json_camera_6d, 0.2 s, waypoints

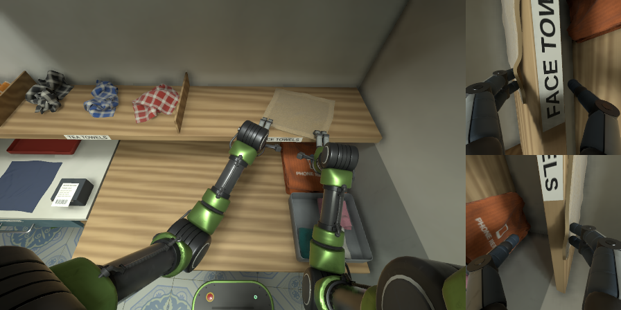R 312 -34 805, 14 -45 88, 7 -88 -47, 80, tips 0 -48 146, 12 48 147, -12 48 147. L 125 -88 843, 36 -42 84, -17 85 50, 77, tips 0 49 146, 12 -45 147, -12 -45 147. Base. Head 0 54. Camera 968, 0 -58 -81
{"right": {"position": [0.312, -0.034, 0.805], "rotation": [-0.988, -0.126, 0.089, 0.070, -0.882, -0.466], "gripper": 0.080, "thumb": [0.000, -0.048, 0.146], "index": [0.012, 0.048, 0.147], "middle": [-0.012, 0.048, 0.147]}, "left": {"position": [0.125, -0.088, 0.843], "rotation": [0.918, 0.323, -0.230, -0.174, 0.850, 0.498], "gripper": 0.077, "thumb": [0.000, 0.049, 0.146], "index": [0.012, -0.045, 0.147], "middle": [-0.012, -0.045, 0.147]}, "base": [0.000, 0.000, 0.000], "head": [-0.001, 0.951]}

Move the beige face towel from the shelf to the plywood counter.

{"right": {"position": [0.313, -0.034, 0.806], "rotation": [-0.994, -0.089, 0.062, 0.051, -0.885, -0.464], "gripper": 0.078, "thumb": [0.000, -0.049, 0.146], "index": [0.012, 0.047, 0.147], "middle": [-0.012, 0.046, 0.147]}, "left": {"position": [0.122, -0.076, 0.842], "rotation": [0.918, 0.322, -0.233, -0.177, 0.856, 0.486], "gripper": 0.063, "thumb": [0.000, 0.049, 0.146], "index": [0.012, -0.038, 0.146], "middle": [-0.012, -0.033, 0.146]}, "base": [0.000, 0.000, 0.000], "head": [0.013, 0.951]}
